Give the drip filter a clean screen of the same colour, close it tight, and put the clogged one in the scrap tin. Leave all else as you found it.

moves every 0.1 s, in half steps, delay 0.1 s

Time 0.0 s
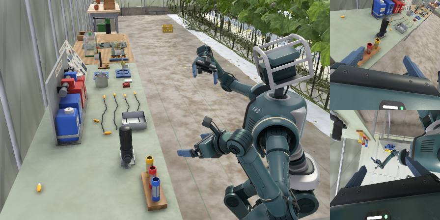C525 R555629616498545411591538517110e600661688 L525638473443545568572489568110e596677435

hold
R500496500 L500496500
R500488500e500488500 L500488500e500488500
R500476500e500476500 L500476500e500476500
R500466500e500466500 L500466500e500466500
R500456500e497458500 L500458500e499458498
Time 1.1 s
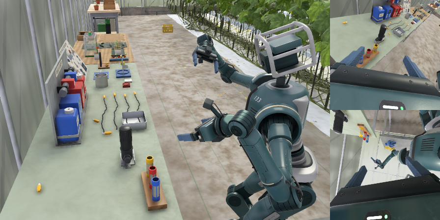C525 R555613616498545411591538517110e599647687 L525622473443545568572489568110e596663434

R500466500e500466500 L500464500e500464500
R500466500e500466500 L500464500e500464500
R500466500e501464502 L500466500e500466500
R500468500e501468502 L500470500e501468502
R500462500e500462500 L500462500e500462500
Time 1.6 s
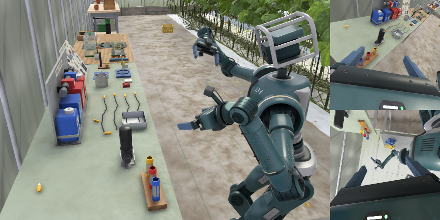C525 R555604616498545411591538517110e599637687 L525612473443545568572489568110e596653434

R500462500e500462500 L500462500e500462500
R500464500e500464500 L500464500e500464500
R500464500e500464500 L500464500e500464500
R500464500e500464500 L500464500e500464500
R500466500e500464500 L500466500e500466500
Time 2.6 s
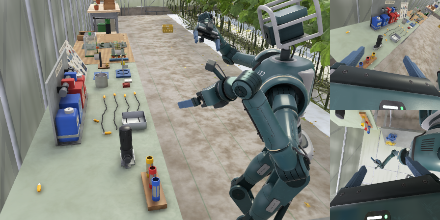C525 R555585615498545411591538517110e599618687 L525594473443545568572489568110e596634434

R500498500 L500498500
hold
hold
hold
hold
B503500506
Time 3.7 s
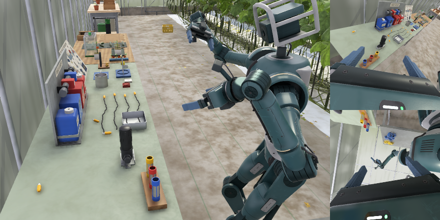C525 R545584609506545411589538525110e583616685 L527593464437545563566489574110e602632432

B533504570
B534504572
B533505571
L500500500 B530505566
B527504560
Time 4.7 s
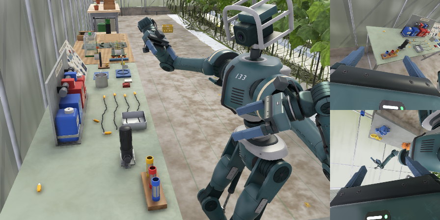C525 R503584563543545422570537560110e507616649 L549593425416545530529489595110e630632428

hold
hold
hold
hold
hold
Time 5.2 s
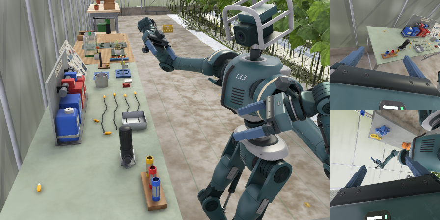C525 R504584563543545422570538560110e507616649 L549593425416545530528489595110e630632428

R496506498503502500470 L497508505500500500460
R489516493508504501500 L489522512500500503460
R480530488514508502500 L478540520501502504460
R469542484520512502500 L470556529499502506467
R461556480528516503500 L460570540498502504500
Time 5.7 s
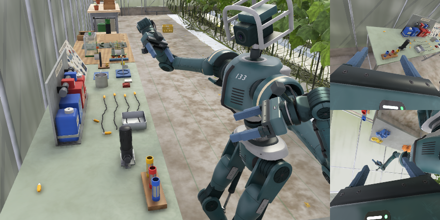C525 R501588562540550423572535560089e506615648 L547598427415543531529489595088e630637429

R456564477531520503500 L453578547498504504500
R454566475531520503500 L449578551498504504500
R456566477532520505500 L447574555498502504500
R456564477532520505500 L443570561497502502500
R454564478532520505500 L442566562496504501500
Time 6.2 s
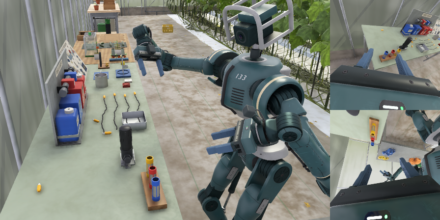C525 R490605555525571435581521555080e503613642 L533618440414540532532492594064e632650436

R455564479532520502500 L440562566496504498500
R455564479531520503500 L437556568496502498500
R455564479532520505500 L435550572495502497500e475462469
R457562478532520505500 L435546572495504494500e456454461
R458558480531518503500 L438538570495504494500e432480472
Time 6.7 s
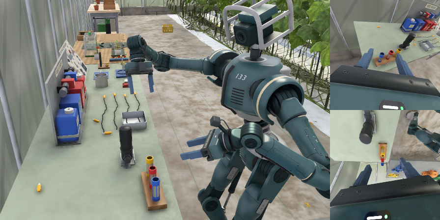C525 R477622549512589456590509543080e498611632 L516634459416543533535495594064e628647433

R459558481529518505500 L437534568494502492500e410514490
R459558481529518505500 L435530572493500491500e389536509
R459558481531518503500 L433524576494502489500
R459556481529518505500 L432520578493502488500
R463552483527518504500 L430518579492502486500
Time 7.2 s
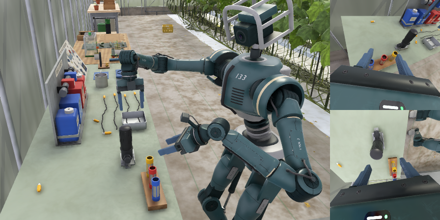C525 R466639543504598483596501528080e495610617 L499644480421551533537498593064e603651433

R472540487521514504500 L439514574493502488500
R481526492515508503500 L449512564494500489500
R491512495507504502500 L464510544495500494500
R496504498503502500500 L477506529498500497500
L490502513499500498500
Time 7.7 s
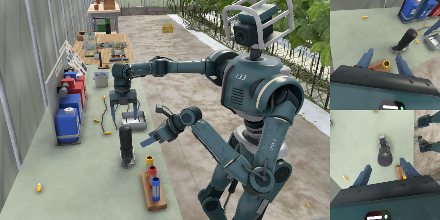C525 R459648540500600500599500517080e494609605 L483648498427561530538500592064e575655444

L495500504
L499500498
hold
hold
hold
R502512499498500501490
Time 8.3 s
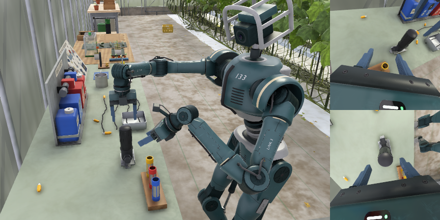C525 R459648540500600500599500517080e494609604 L482648499427561530538500592064e573655445

R502526496
R502546496
R502564493
R502572496
R502570499
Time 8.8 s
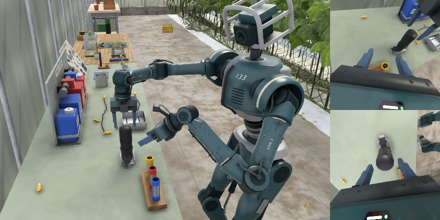C525 R459658539500600500599500517070e495614605 L482648499427561530538500592064e573655445

R500552500
R500532500
R500514500
R500504500
hold
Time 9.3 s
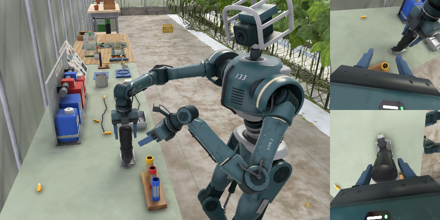C525 R459670539500600500599500517070e495620605 L482648499427561530538500592064e573655445

R500500500500500500472
hold
hold
hold
hold
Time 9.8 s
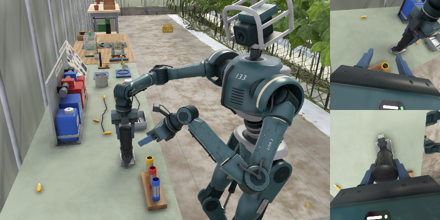C525 R459670539500600500599500517052e495620605 L482648499427561530538500592064e573655445

hold
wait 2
R501500502500476500500
R501500502499448498500
R501500502500424497500
R501500502500410497500
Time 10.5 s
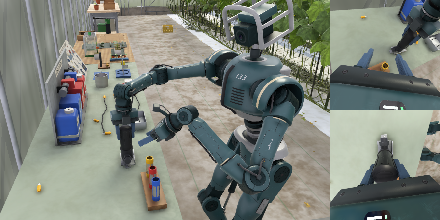C525 R459670539499600499591501540051e495620605 L482648499427561530538500592064e573655445

R501500502500404497500
R501500502500404497500
R500500500500404497500
R500500500502402496500
R500500500502402496500
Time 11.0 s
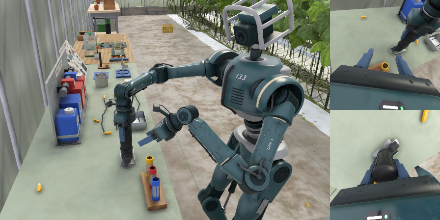C525 R459670539499600499525501597051e495618606 L482648499427561530538500592064e573655445

R500500500502404496500
R500500500502404496500
R500500500502406496500
R500500500503420498500
R500500500503438498500
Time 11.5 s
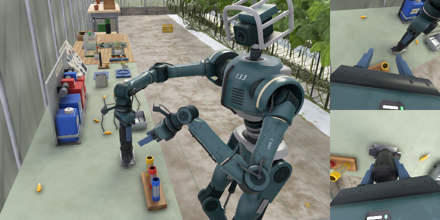C525 R459670539499600499440501580052e495617606 L482648499427561530538500592064e573655445

R500500500503464498500
hold
hold
R502500499503506498510
R502500499503514498500
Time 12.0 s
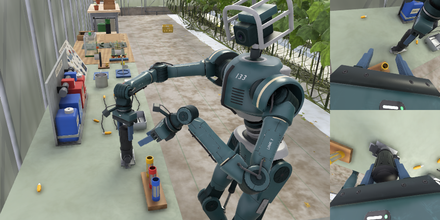C525 R459670539499600499424500566052e495617606 L482648499427561530538500592064e573655445

R500500500503532498500
R500498500503554500500
R500500500501578502500
R500500500500594500500
R500500500500600500500
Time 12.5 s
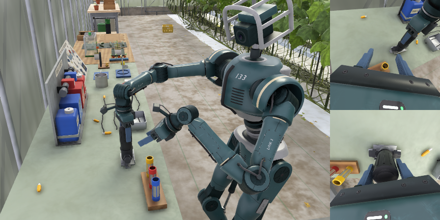C525 R459670539500600500465500594062e495617605 L482648499427561530538500592064e573655445

R500500500501604502500
R500500500501604502500
R500500500500602503500
R500500500500604503500
R500500500500604500500
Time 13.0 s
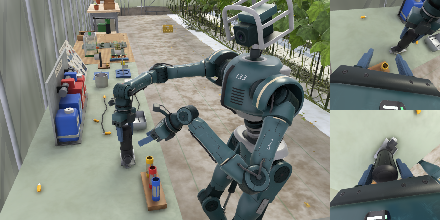C525 R459670539500600500557500582062e495618605 L482648499427561530538500592064e573655445

R500500500500604500500
R500502500501604502500
R500502500501604502500
R502500499500602503500
R500498500500602503500
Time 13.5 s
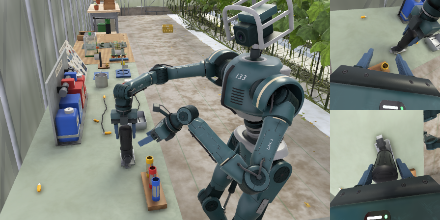C525 R459670539500600500600500497062e495619605 L482648499427561530538500592064e573655445

R498500501500602500500
R500500500500604500500
R502500499501604502500
R500500500501604502500
R500500500501602502500e503514498
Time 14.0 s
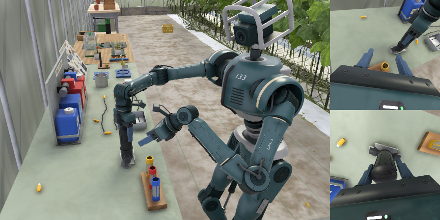C525 R459670539500600500554500416062e495620605 L482648499427561530538500592064e573655445

R500500500501604502500
R500502500500604503500
R501502502500604503500
R501500502500602500500
R498498501500602500500
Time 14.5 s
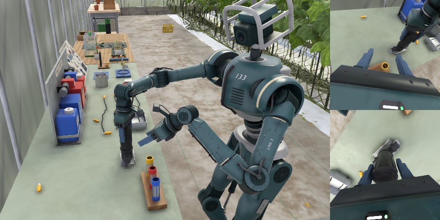C525 R459670539499600500460500408062e496623604 L482648499427561530538500592064e573655445

R500500500501604502500
R500500500501604502500
R502500499501600502500
R500500500500584500500
R500500500500566500480
